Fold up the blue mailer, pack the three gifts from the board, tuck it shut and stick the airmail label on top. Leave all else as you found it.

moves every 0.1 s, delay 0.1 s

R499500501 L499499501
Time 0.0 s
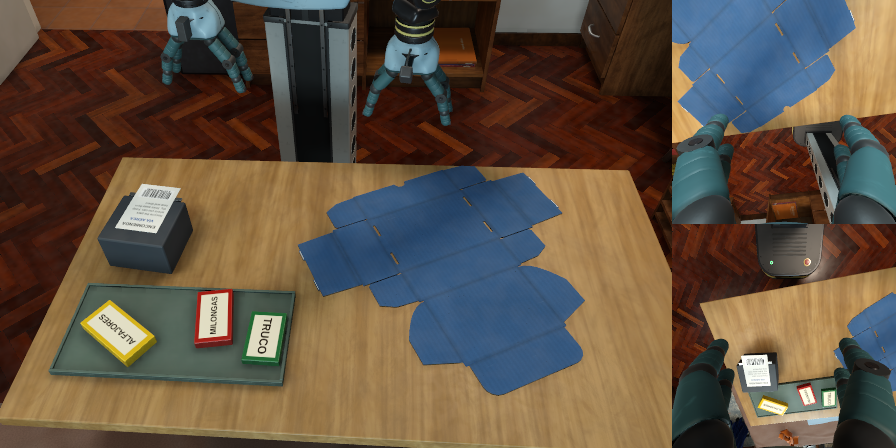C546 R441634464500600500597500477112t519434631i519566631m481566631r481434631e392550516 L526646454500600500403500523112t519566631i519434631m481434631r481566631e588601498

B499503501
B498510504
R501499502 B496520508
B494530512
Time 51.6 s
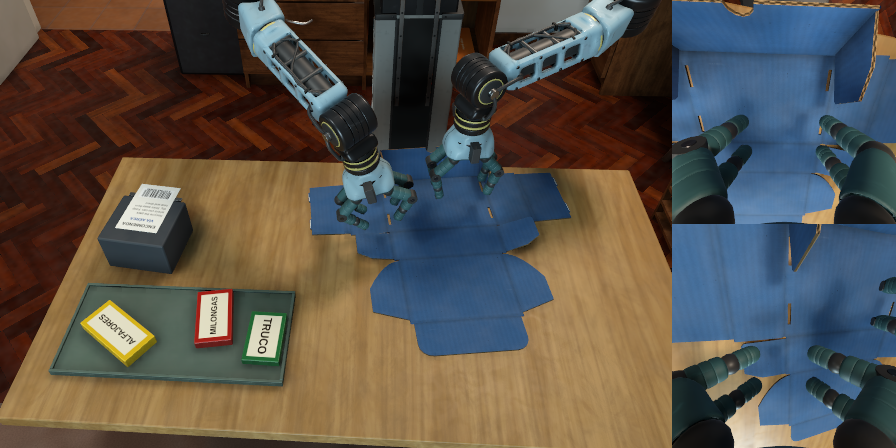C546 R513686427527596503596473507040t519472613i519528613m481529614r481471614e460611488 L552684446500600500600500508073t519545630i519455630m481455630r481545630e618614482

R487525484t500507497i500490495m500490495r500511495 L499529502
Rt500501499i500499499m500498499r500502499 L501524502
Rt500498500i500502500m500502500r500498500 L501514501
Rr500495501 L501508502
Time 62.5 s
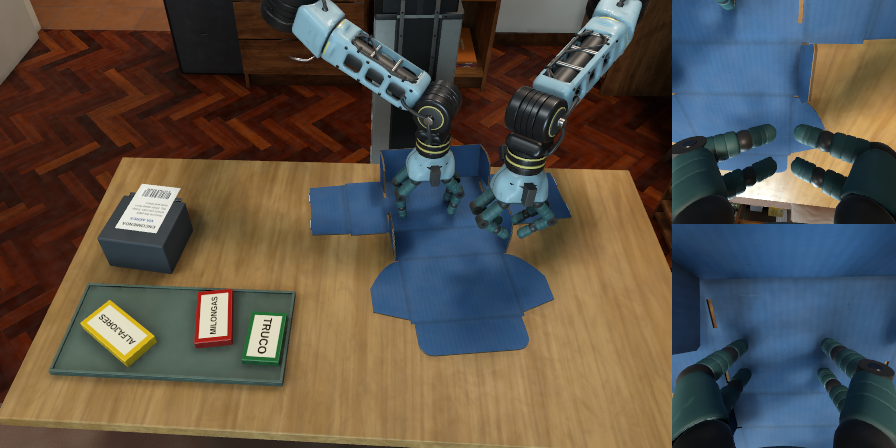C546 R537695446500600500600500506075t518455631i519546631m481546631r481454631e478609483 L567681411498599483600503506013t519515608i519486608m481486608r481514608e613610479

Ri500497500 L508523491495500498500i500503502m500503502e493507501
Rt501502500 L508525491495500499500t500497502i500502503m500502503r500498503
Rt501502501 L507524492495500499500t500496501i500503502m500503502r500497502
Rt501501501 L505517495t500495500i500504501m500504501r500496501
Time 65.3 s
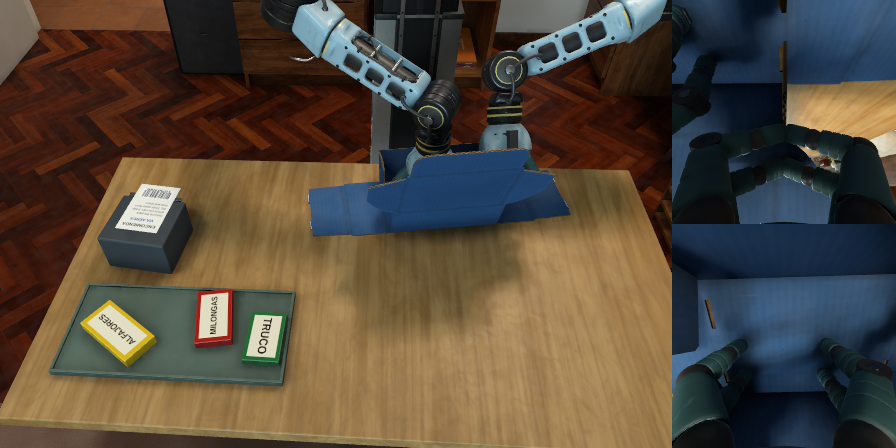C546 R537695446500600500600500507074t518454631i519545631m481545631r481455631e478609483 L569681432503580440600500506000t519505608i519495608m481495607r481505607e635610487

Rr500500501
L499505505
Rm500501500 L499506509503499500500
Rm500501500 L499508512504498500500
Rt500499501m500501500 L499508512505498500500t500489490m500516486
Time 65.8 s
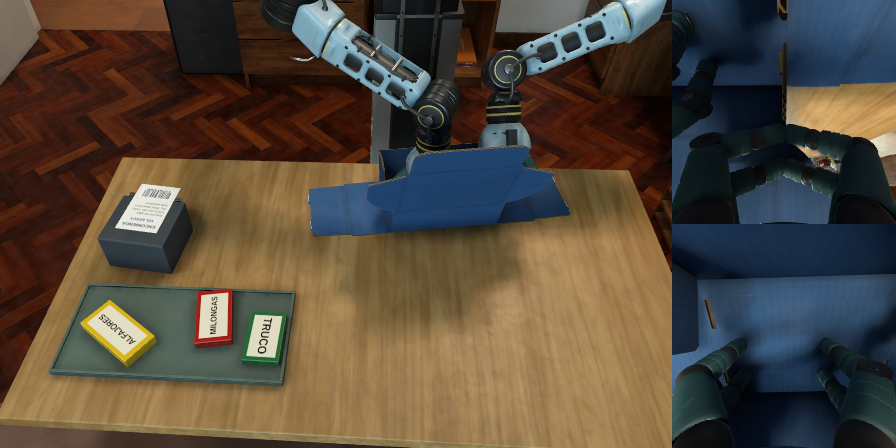C546 R537695446500600500600500507075t519454631i519545631m481545631r481455631e478609483 L569681434504580441600500506000t519505608i519495609m481495607r481505607e635610487

Ri500502500 L499507509
L500506505
Rt499499500r500499500
hold
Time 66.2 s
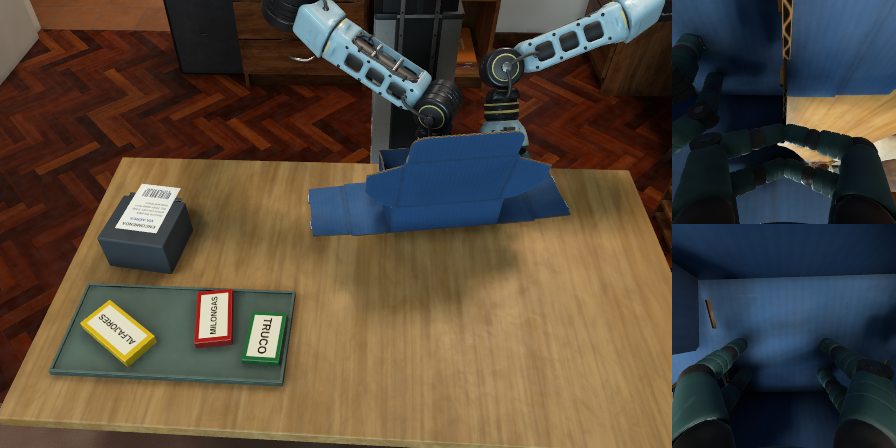C546 R537695446500600500600500506075t519454632i519545631m481546631r481455631e478609483 L569682437504582443600500508000t519505608i519495609m481495607r481505607e636611487

hold
R498493500t500501500i500496500m500496500r500503500e497494499 L500505500t500491492i500514487m500513489r500487489
R498478500t500505500i500490500m500490500r500509500e492485498 Lt500493494i500512490m500511492r500489492
R498462501500500499500t500509500i500485500m500485500r500514500e488477497 Lt500494495i500510491m500510493r500490493
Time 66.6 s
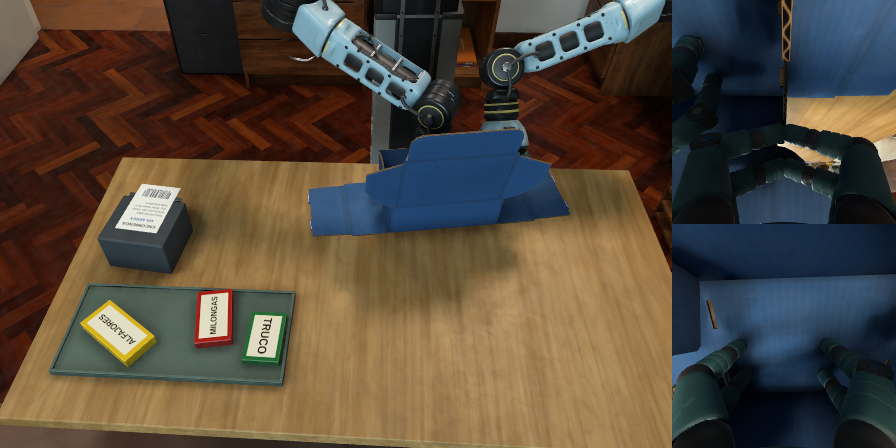C546 R537694446500600500600500506074t519454631i519544631m481545631r481456631e478609483 L569682437504582444600500508000t519505608i519495608m481495607r481505607e636610487

R496454503500499499500t500507500i500490499m500490500r500509500e485474498 Lt500494496i500509493m500508494r500491494
R491458504500498500500t500499496i500504495m500503495r500497495 Lt500495496i500508494m500508495r500492495
R486468504t500498500i500506500m500505500r500494500 Lt500495497i500507495m500507496r500493496
R481482503t500501499i500500499m500500499r500500499 Lt500496497
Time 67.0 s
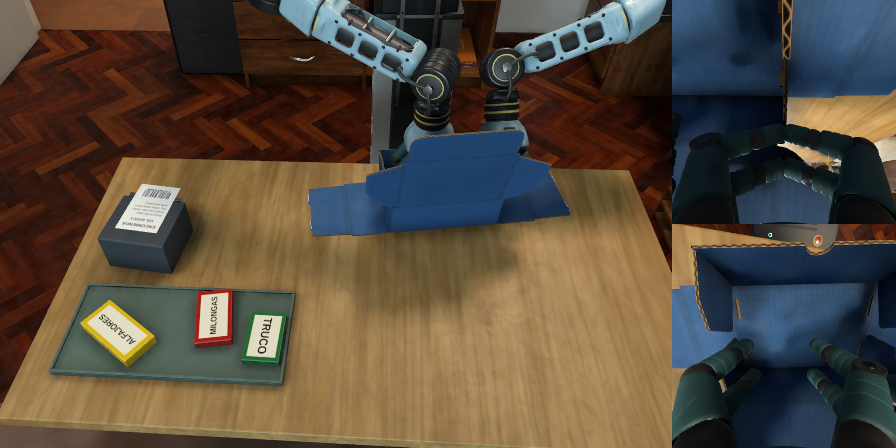C546 R535679447500600500600500507060t519460630i519536629m481536629r481464630e472601483 L569682437504583444600500508000t519506608i519495608m481495607r481505608e636610487

R478493502t500502492i500500491m500500491r500500491 Li500506495m500506496
R476500502 Lr500493496
R475504502t500501491i500500491m500501491r500500491 Lt500496498i500506496m500506497
R474506502t500504493i500497493m500497493r500503493 Lr500494497
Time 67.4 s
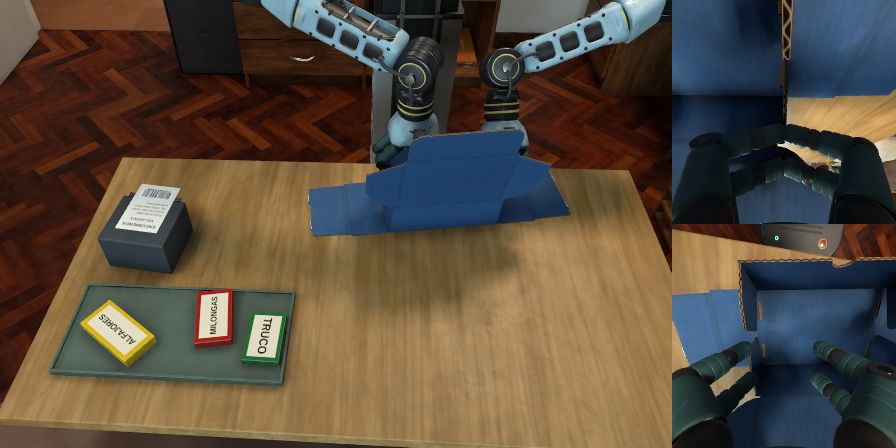C546 R527677448500600500600500508059t519462623i519537622m481537623r481463623e465598484 L569682437504583444600500508000t519505608i519495608m481495607r481505608e636610487

R475508502t500506494i500494494m500495494r500505494
R480512502t500507494i500493494m500493494r500506494
R486518501t500507494i500494494m500494494r500506494
R493524501i500495495m500495495r500505495e500509501
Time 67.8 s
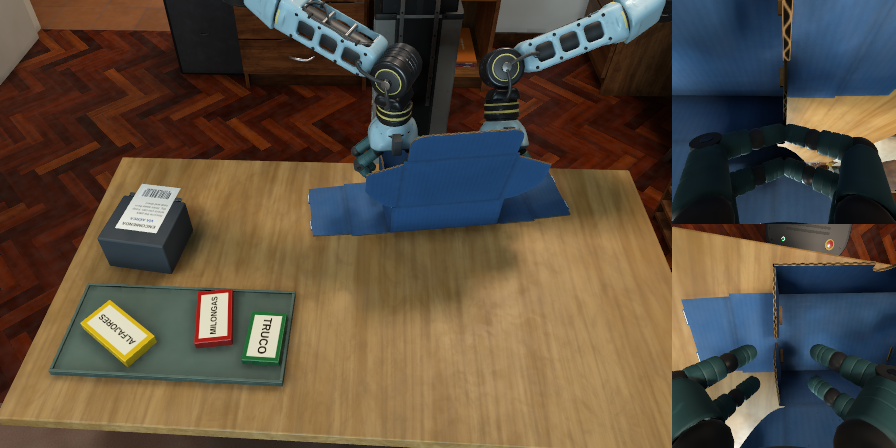C546 R519680448500600500600500508046t519469615i519531615m481531616r481468616e459599487 L569682437504583444600500508000t519505608i519495609m481495608r481506608e636610487

R497528501t500504496m500496496r500504496e507511498
R500530500t500503497i500497497m500497497r500503497
R500529500m500497498r500503498
R500520501i500497499r500503499
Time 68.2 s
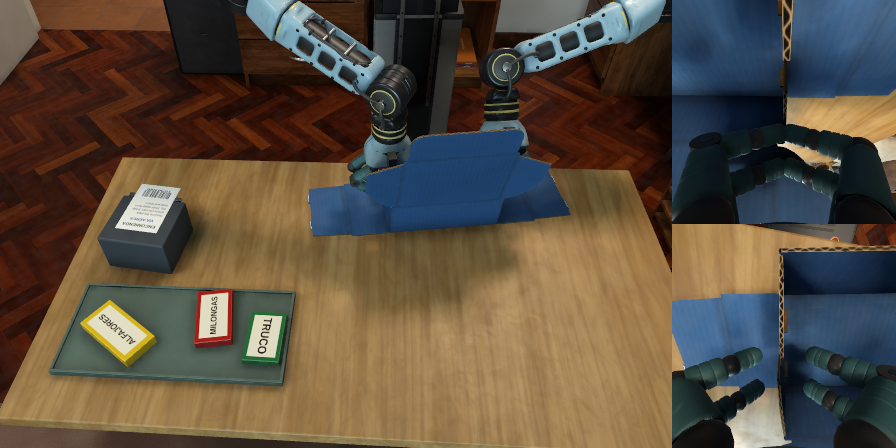C546 R518690448500600500600500508036t519474610i519526611m481527611r481473611e460602487 L569682437504583444600500508000t519505608i519495609m481495608r481506608e636610487

Rt500503499i500494498m500494498r500506498
R500502501t500501499i500498499m500499499r500501499
Rt500503499i500496498m500496498r500503498
Rt500505500i500495500m500495500r500506500
Rm500495500r500505500
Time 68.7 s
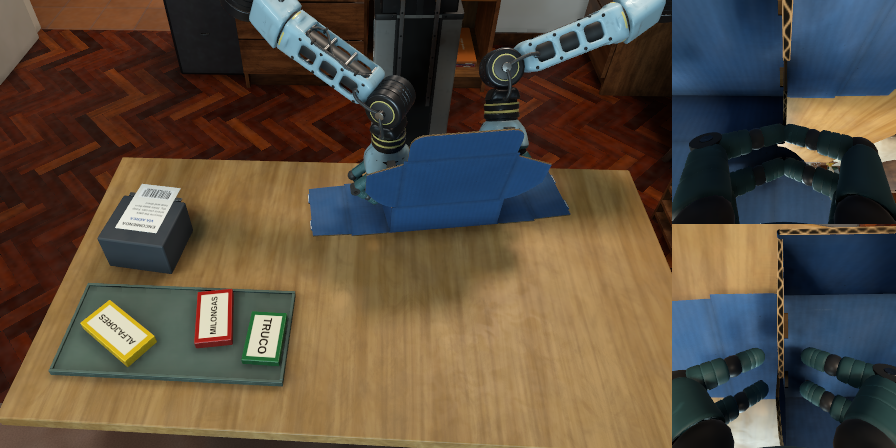C546 R518694448500600500600500508030t519476609i519522609m481523609r481477609e461605487 L569682437504583444600500508000t519505608i519495609m481495608r481506608e636610487

Rt500505500i500495500m500495500r500505500
Rt500505500i500495500m500495500r500505500
Rt500505500i500495500m500495500r500505500
Rt500505500i500495500m500495500r500505500
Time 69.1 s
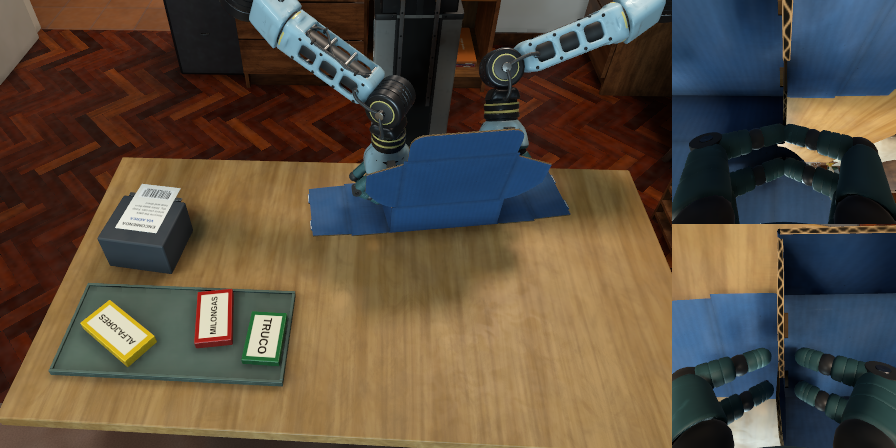C546 R518694448500600500600500508018t519482609i519517609m481517609r481483609e461605487 L569682437504583444600500508000t519505608i519495609m481495608r481506608e636610487

Rt500505500i500495500m500495500r500505500
Rt500505500i500495500m500495500r500505500
Rt500505500i500495500m500495500r500505500
Rt500505500i500495500m500495500r500505500
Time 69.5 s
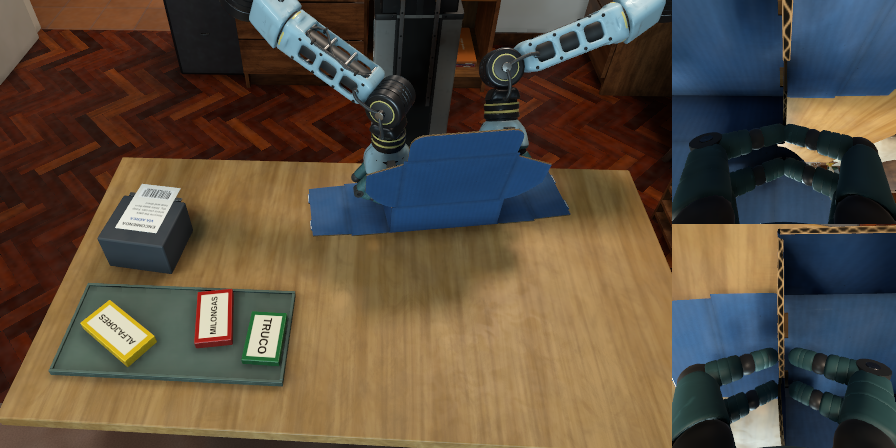C546 R518694448500600500600500508006t519489609i519511609m481512609r481488609e461605487 L569682437504583444600500508000t519505608i519495609m481495608r481506608e636610487

Rt500505500i500495500m500495500r500505500
Rt500501500i500499500m500497500r500501500
Rt500501499i500498498m500498498r500502498
Rt500502497i500495496m500496496r500505496
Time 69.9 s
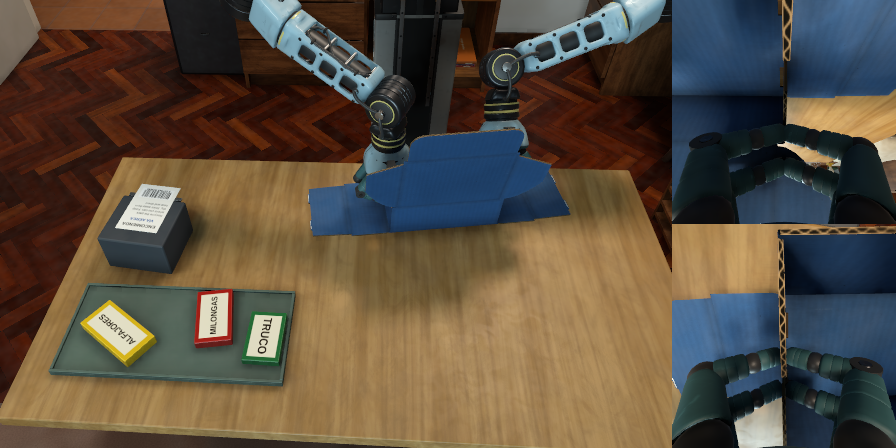C546 R518694448500600500600500508000t519492610i519508610m481508610r481492610e461605487 L569682437504583444600500508000t519505608i519495609m481495608r481506608e636610487

Rt500504496i500493494m500495495r500507494
R500501500i500494495r500506495 L500503501
R501505500500500502500i500495496 L500493505501500500500
R503510500499500504500t500503498 L501483510502500501500t500497498i500504497m500504498r500495497
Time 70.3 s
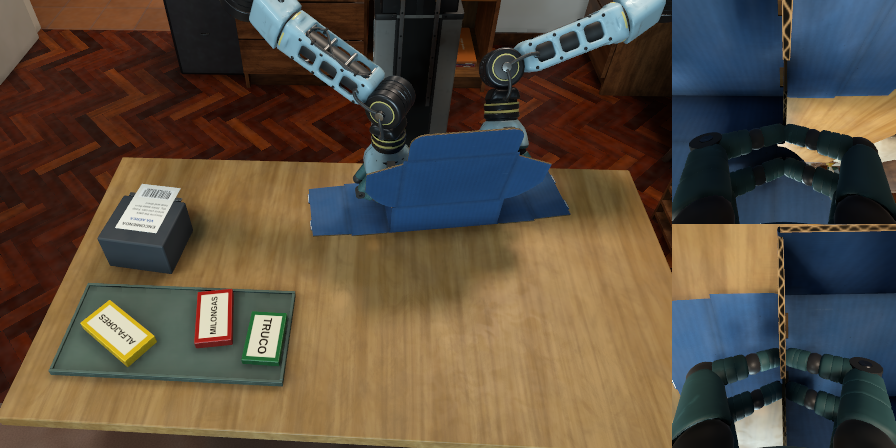C546 R518694448500600500600500508000t519493608i519507608m481507608r481493608e461605487 L569682437504583444600500508000t519505608i519495609m481495608r481506608e636610487

R503515501499500505500r500505497 L506481512504501504500t500499499i500501499m500501499r500499499
R502519501500500505500m500496499r500504498 L512486513508502506500t500506500i500494500m500494500r500506500
R500522501500500504500 L515494511510503508500t500508500i500492500m500493500r500507500
R499522501500500504500 L516499510511503509500t500505500i500495500m500495500r500505500e525490517
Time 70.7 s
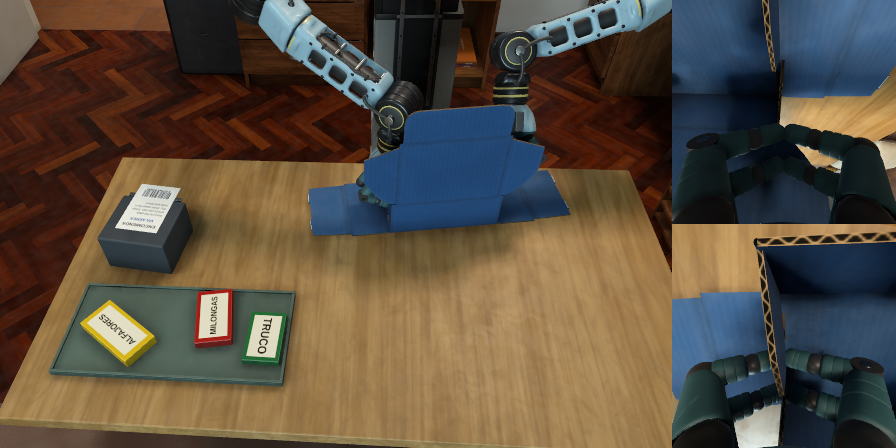C546 R519697448495600499600505508000t519493608i519507607m481507606r481493607e465607486 L572676441499586449600505507000t519508609i519492609m481492609r481508609e641608489

R499517502 L516501510511503510500t500506500i500493500m500493500r500506500
R499511504 L516501510511503510500t500505500i500494500m500494500r500506500
L516501510511502510500t500506500i500494500m500494500r500506500
L516502509511502510500t500505500i500495500m500495500r500506500
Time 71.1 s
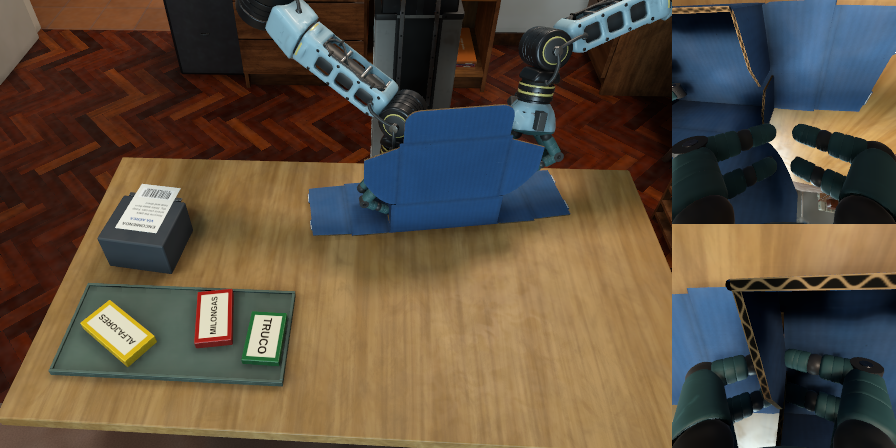C546 R519700447492600499599508508000t519493607i519507607m481506606r481493607e468609485 L577677445487591462599516505015t519516609i519485609m481485609r481515609e650605496

L516502509512502510500t500505500i500495500m500495500r500505500
L516501509511503509500t500505500i500494500m500494500r500506500
L516501510511503509500t500504500
L516503510511503510500t500505501i500495501m500495501r500505501
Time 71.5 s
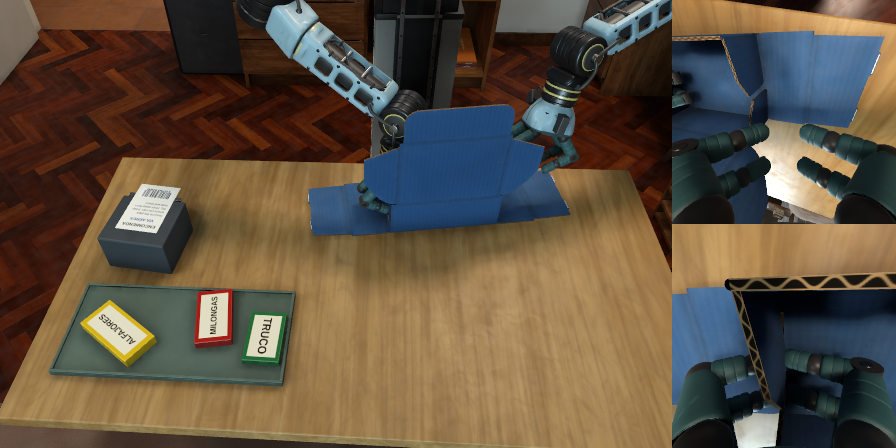C546 R519700447492600499599508508000t519493607i519507606m481506606r481493606e468609485 L583677448475594475596526505027t519522609i519479609m481479609r481521609e656603502

L518506510511503510500t500503501
L521510510511503510500t500503502i500497502m500497502r500503502
L526518510510502509500i500498501
L530527510509502508500m500498501
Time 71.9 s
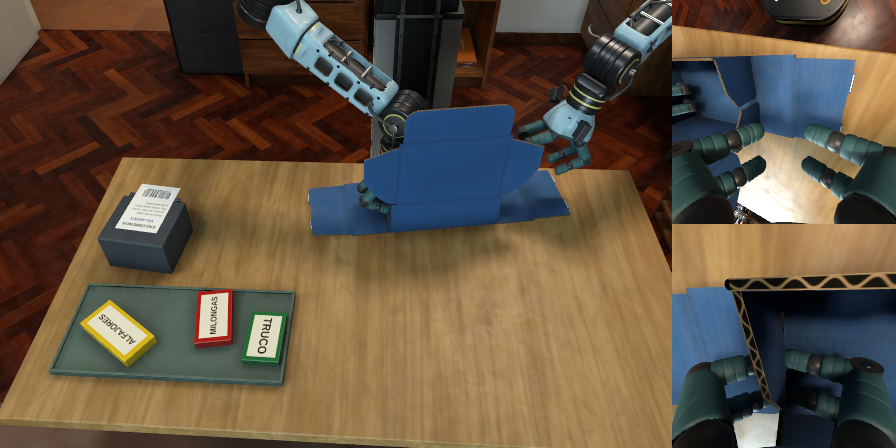C546 R519700447492600499599508508000t519493607i519507606m481506606r481493606e468609485 L590680452463592489593537506034t519526610i519475611m481475610r481525610e661603508

L530533508507501505500i500499500
L527533505
L517523503
hold
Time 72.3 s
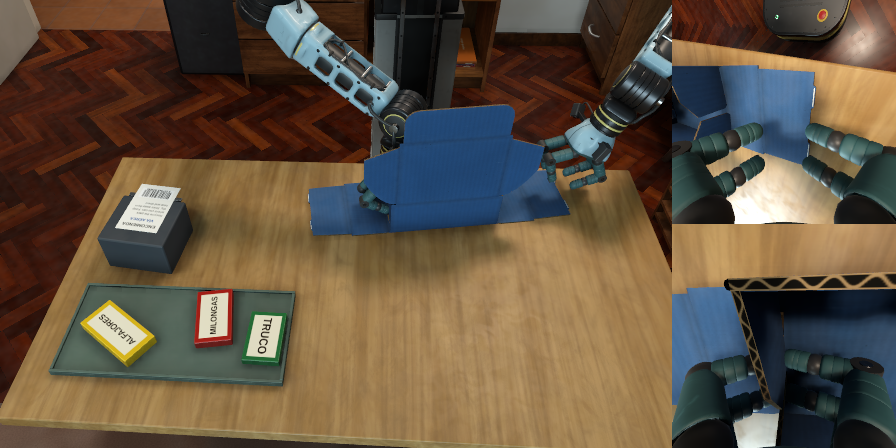C546 R519700447492600499599508508000t519493607i519506606m481506606r481492606e468609485 L600691454458591497590542508036t519526611i519474611m481473611r481526611e663606512

L501503501
hold
hold
L498505501
L497510500
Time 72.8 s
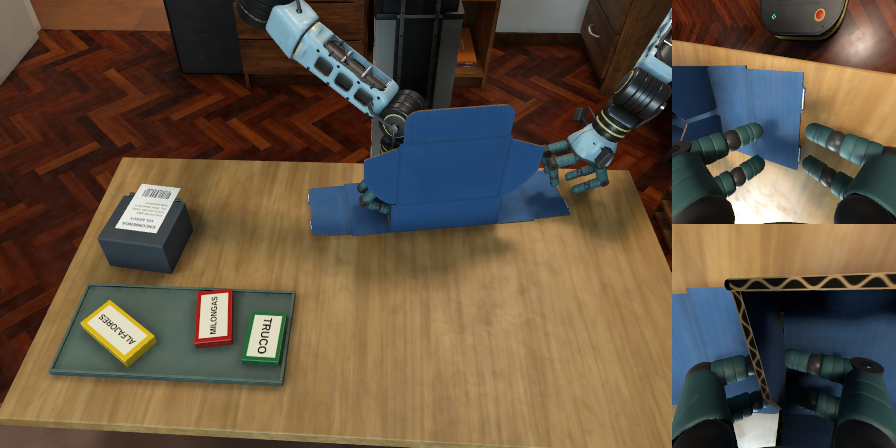C546 R519700447492600499599508508000t519493607i519506606m481506606r481492606e468609485 L601693455458591496590542508036t519526611i519474611m481473611r481526611e663607512

L497514500
L498513500
L498509501
L498504501
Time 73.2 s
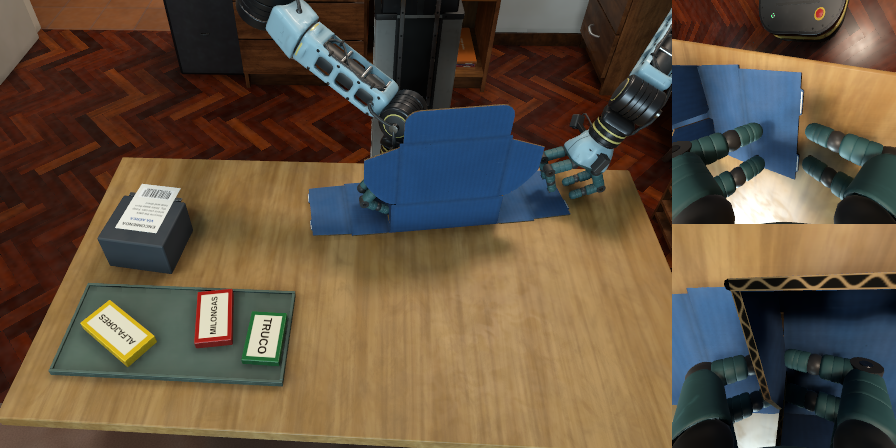C546 R519700447492600499599508508000t519493607i519506606m481506606r481492606e468609485 L601697454458591497590542508036t519526611i519474611m481473611r481526611e661609511

L492501500r500501500e497499494
L486501499
L487500499t500501501
L492499499r500502501
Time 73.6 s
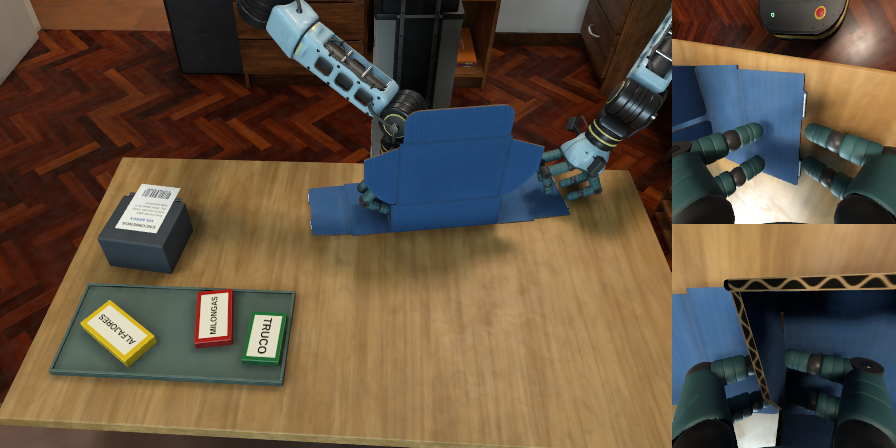C546 R519700447492600499599508508000t519493607i519506606m481506606r481492606e468609485 L599698454458591496591542508036t519526610i519474611m481473611r481526610e660609510

L494493500t500502501
L492486500500501501500
L490478500
L489475500t500500499
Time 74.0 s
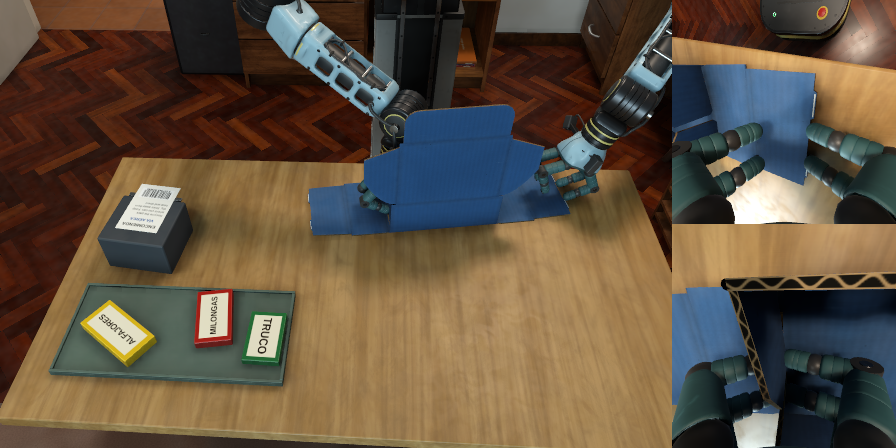C546 R519700447492600499599508508000t519493607i519506606m481506606r481492606e467609485 L598696454459591496591542508037t519527611i519474611m481473611r481529613e660608509

L499487500r500497497
L509503501
L513518502r500497497
L510524502r500499499
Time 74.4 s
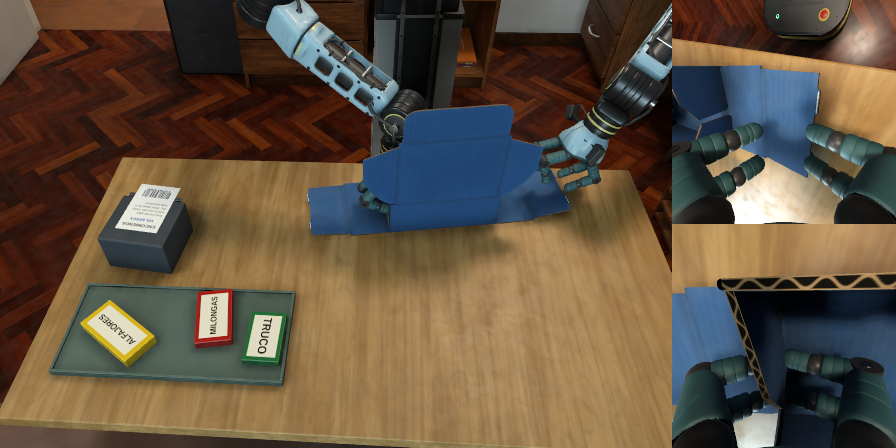C546 R519700447492600499599508508000t519493607i519507606m481506606r481492606e467609485 L597691454458591496590542507036t519526610i519474611m481473611r481527611e662607510

L499518501
L490509500r500501501
L490502499
L493499500t500501501
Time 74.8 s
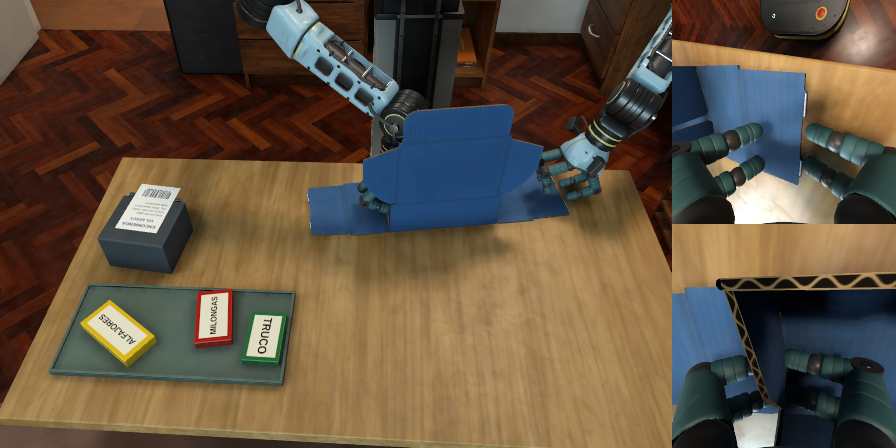C546 R519700447492600499599508508000t519493607i519507606m481506606r481492606e467609485 L599698454458591497590543507036t519526610i519474611m481473611r481526610e660610510

L495493500500500502500
L494486500500500504500
L492477500499500506500
L490470499499500506500e505490505
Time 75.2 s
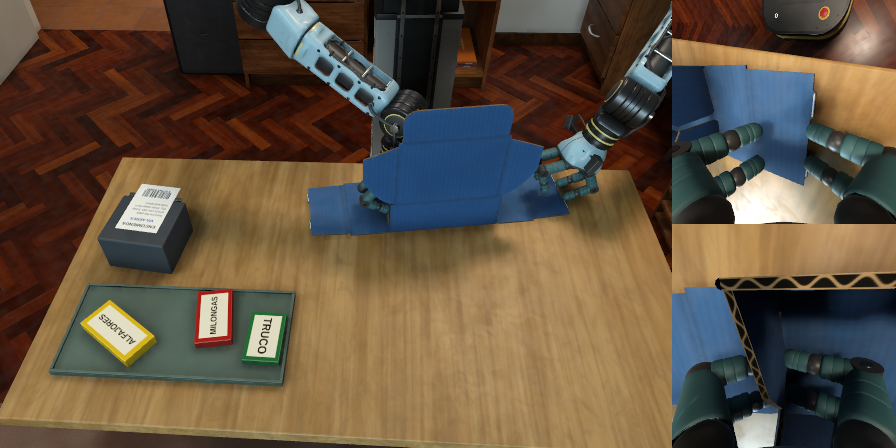C546 R519700447492600499599508508000t519493607i519507606m481506606r481492606e467609485 L597696454456590497590544508037t519527611i519474611m481473611r481528612e661609510

L486466499499501506500r500497498e504489503
L482465499500501505500r500497497
L479466499500501505500r500496497
L477466498500501505500r500497497
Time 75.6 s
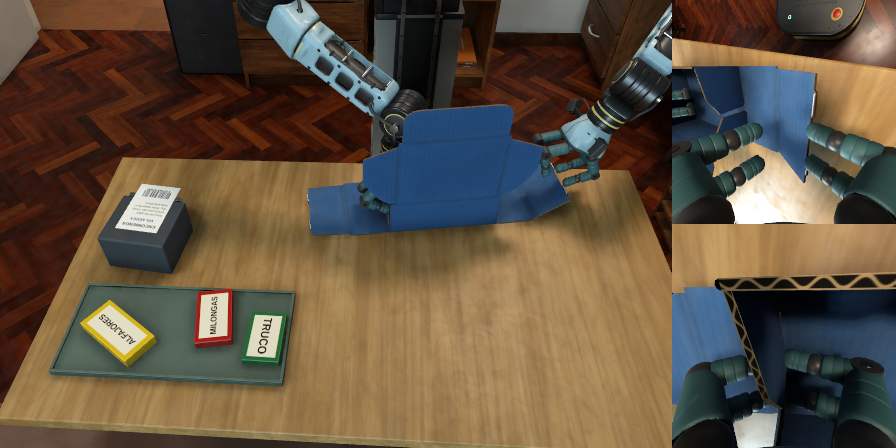C546 R519700447492600499599508508000t519493607i519507606m481506606r481492606e467609485 L594685454451587496587550507037t519527611i519474611m481473611r481528612e663605512

L476468498500500505500r500499500
L474470498499500505500r500501501
L471473498499500505500
L469476498500500505500
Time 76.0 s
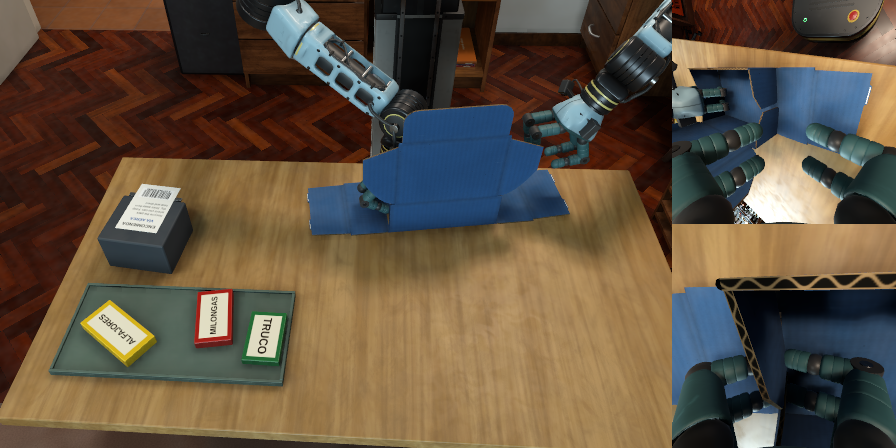C546 R519700447492600499599508508000t519493607i519507606m481506606r481492606e468609485 L586674453446584495584554507037t519527611i519474611m481473611r481526610e662604511

L466481497500500506500
L464486496499500507500e490502485
L462493497499500507500e488503483
L461499497499500506500e485503480
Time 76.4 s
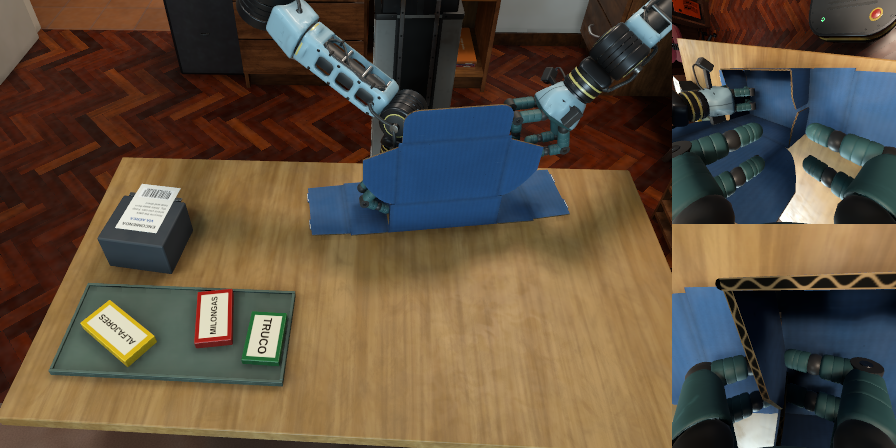C546 R519700447492600499599508508000t519493607i519507606m481506606r481492606e468609485 L574666452440580495580560507037t519527611i519474611m481473611r481526611e660604507

L461504497e481507478
L462509496500500500500e478506476
L465515497500500495500
L468521498501500492500
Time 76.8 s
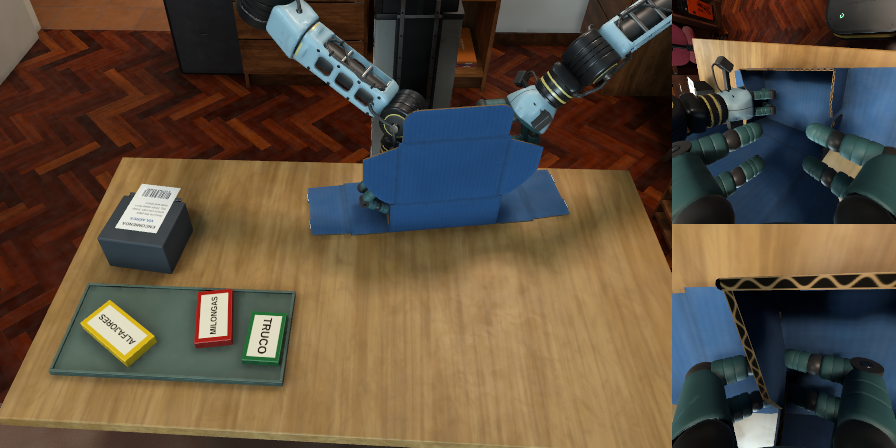C546 R519700447492600499599508508000t519493607i519507606m481506606r481492606e468609485 L561667451437577495577564506037t519527611i519474611m481473611r481526611e654605500

L473525498501500489500
L479526498501500487500
L488518499500500490500
L496506500
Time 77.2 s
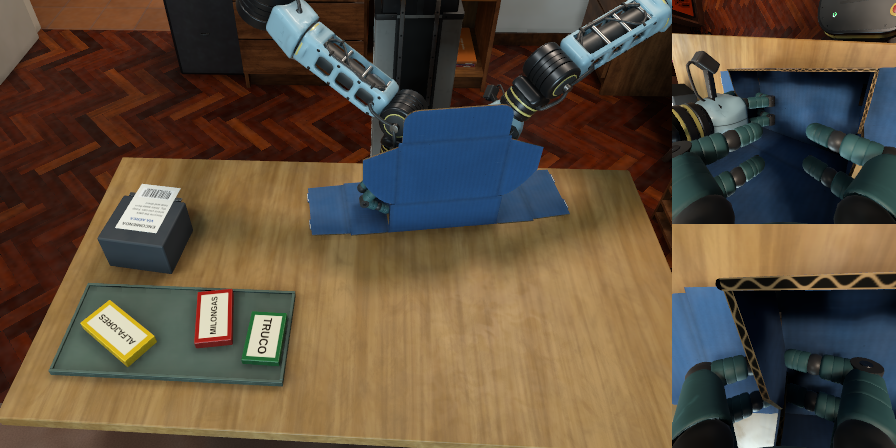C546 R519700447492600499599508508000t519493607i519507606m481506606r481492606e468609485 L551676451446584496584554507037t519527611i519474611m481473611r481526611e643607491

L506489501499499503500
L515475502499499509500
L527466503499500513500
L536466504499500513500
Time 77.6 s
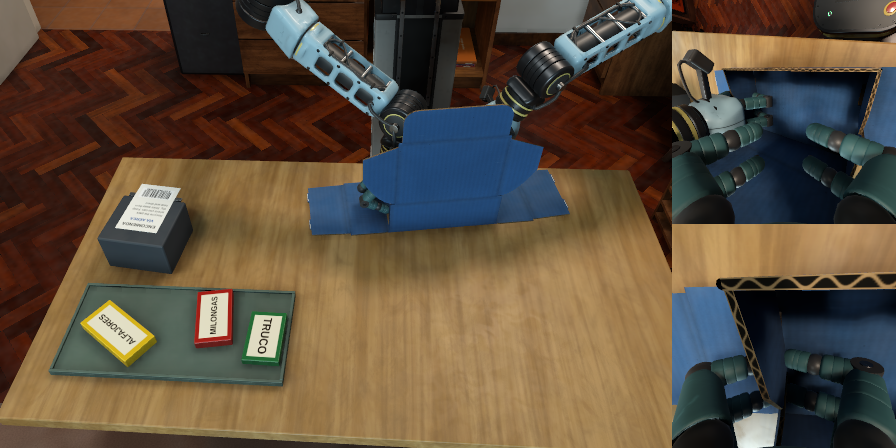C546 R519700447492600499599508508000t519493607i519507606m481506606r481492606e468609485 L552674451446584495584554507037t519527611i519474611m481473611r481526611e644606491

L545476505499500509500
L551488505
L555496506500501502500e527493535
L556501506e524492535
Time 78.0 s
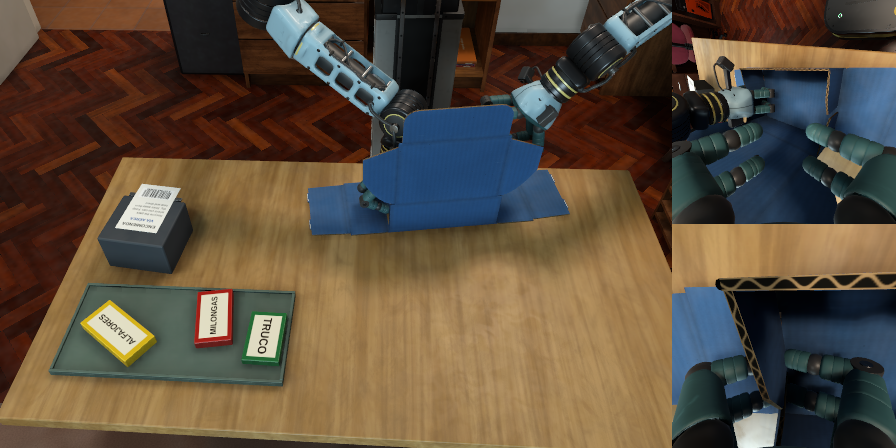C546 R519700447492600499599508508000t519493607i519507606m481506606r481492606e468609485 L567665452437577494577564507037t519527611i519474611m481473611r481526611e657604504

L556505506
L555509506
L551512506
L543513504
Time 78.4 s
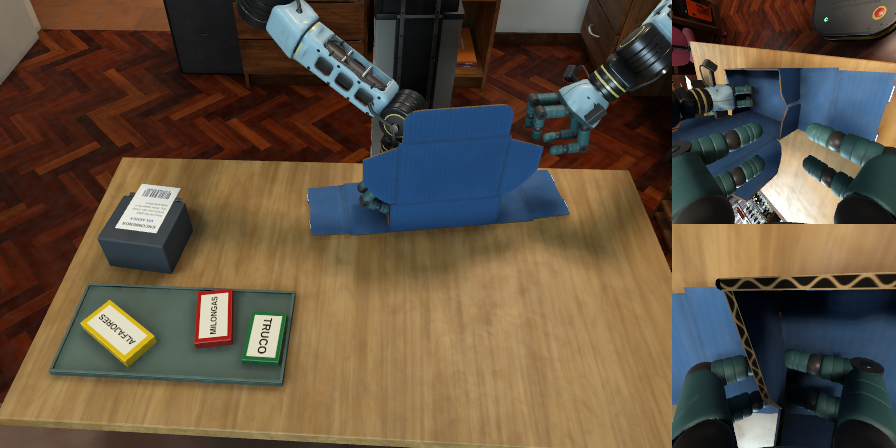C546 R519700447492600499599508508000t519493607i519507606m481506606r481492607e468609485 L587666453436576495576564506037t519527611i519474611m481473611r481526611e665602516

L527510503
L512505501
hold
hold
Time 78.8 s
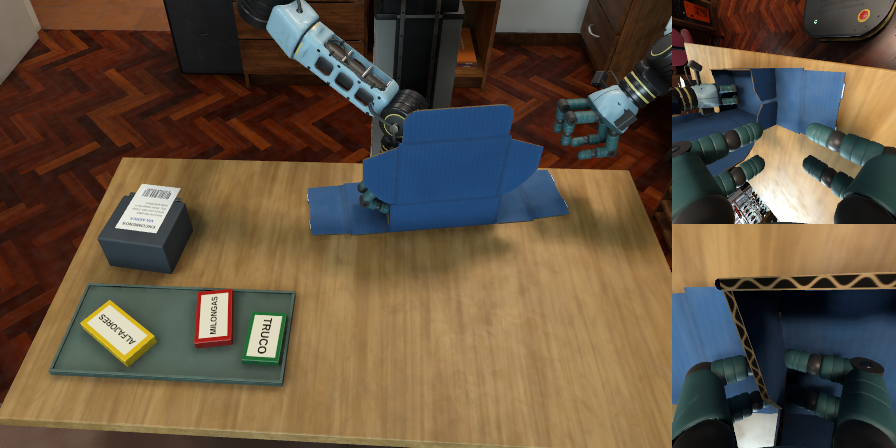C546 R519700447492600499599508508000t519493607i519507606m481506606r481492606e468609485 L599670454436576495576565506037t519527611i519474611m481473611r481526611e667602521

L499500500
L499502501500500499500
L500511501501500494500
L500523501501500488500
L501538500502500480500
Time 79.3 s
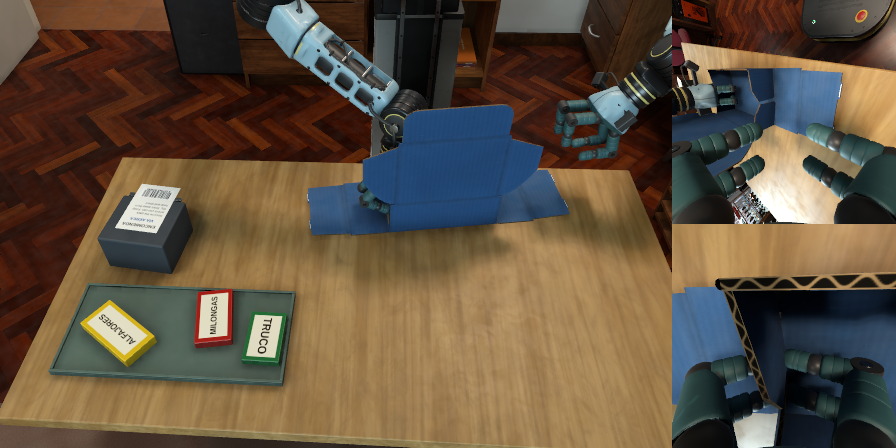C546 R519700447492600499599508508000t519493607i519507606m481506606r481492607e468609485 L599671455437578495578563506037t519527611i519474611m481473611r481526611e667602521

L502548501502500475500e487507474
L502550501502500475500
L501547500502500478500
L499539500501500484500
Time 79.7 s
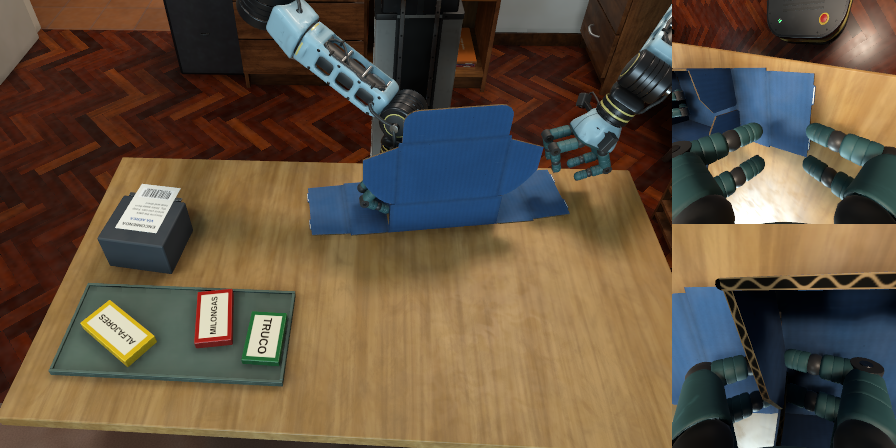C546 R519700447492600499599508508000t519493607i519507606m481506606r481492606e468609485 L600687455459591497591541507037t519527611i519474611m481473611r481526611e663605513

L498531500500500490500
L498519501
L497509501
L493502500500499499500
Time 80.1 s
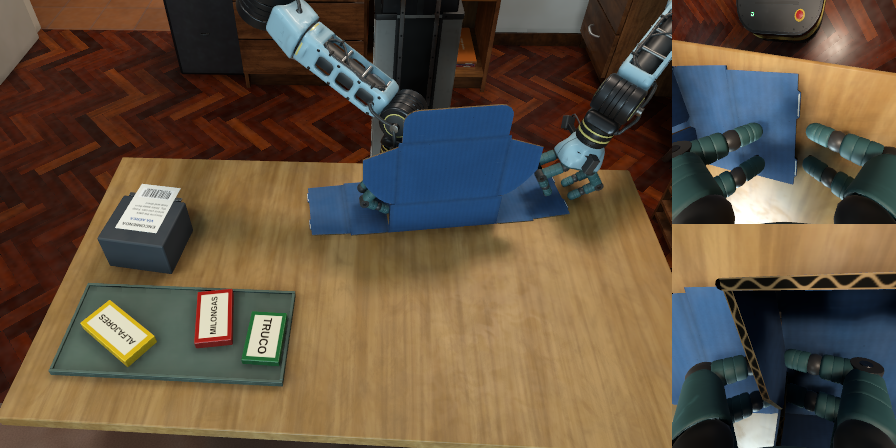C546 R519700447492600499599508508000t519493607i519507606m481506606r481492606e468609485 L600699455473596498596527507037t519527611i519474611m481473611r481526611e658609507

L487501500
L488501499
L492501500500500501500
L496499500500500504500
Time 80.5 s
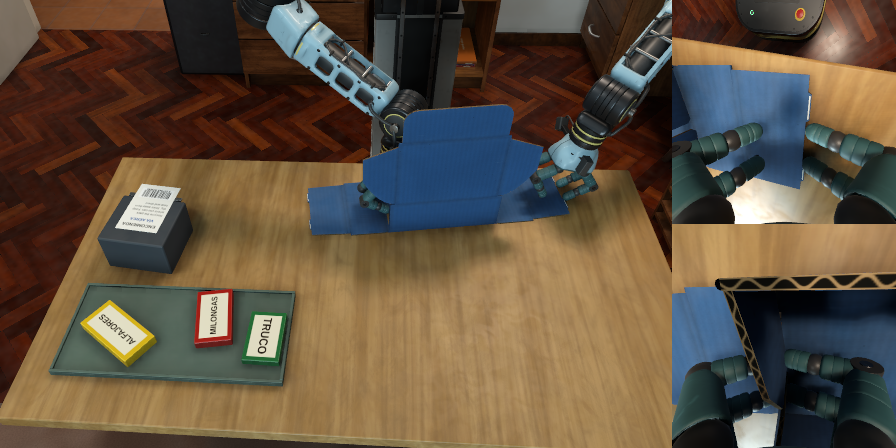C546 R519700447492600499599508508000t519493607i519507606m481506606r481492607e468609485 L598699455475597498596526508036t519526611i519474611m481473611r481526610e657609505

L497497500499501508500r500501501
L497495500499501510500
L497494500499500511500
L497493500499500511500
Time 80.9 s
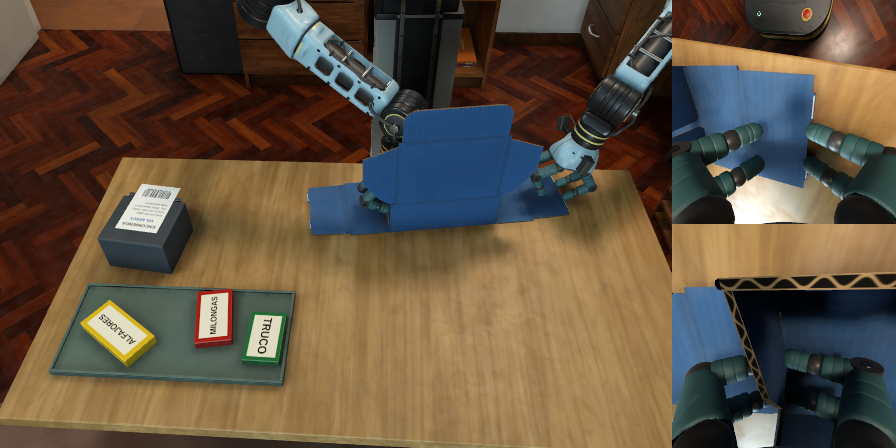C546 R519700447492600499599508508000t519493607i519507606m481506606r481492607e468609485 L597698454468595497594532508037t519527611i519474611m481473611r481527611e658610507

L497492500499500512500r500499499
L497491500498500512500
L496491500498500513500r500498498
L495490500498500514500
